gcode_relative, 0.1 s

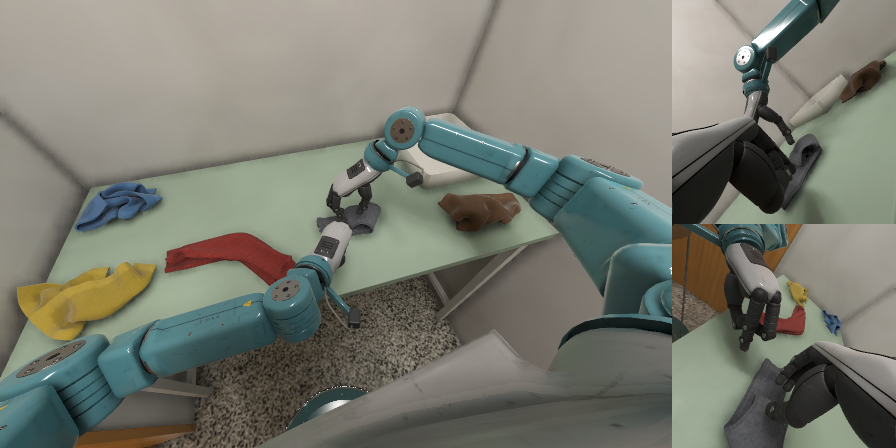R 496 -204 867, -2 -6 -100, 26 96 -6, 27, tips 15 26 124, 21 68 126, 4 68 125. L 423 -154 860, 41 -36 -84, -63 55 -54, 0, tips 21 -44 80, 17 -47 124, 6 -44 75. Base. Head -22 52. Camera 157 -28 1306, 57 -23 -79, -38 -93 0

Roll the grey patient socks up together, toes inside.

T1 G91 G1 X-1.0 Y-6.6 Z1.0 A2.5 B-0.6 C-2.2 S26.7
